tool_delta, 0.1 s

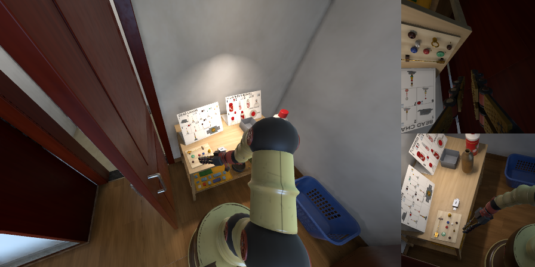R 14 795 493, -71 63 33, -56 -20 -81, 13. Camera 999, 0 73 68, 100 0 0

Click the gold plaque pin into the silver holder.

R495477521498512484500
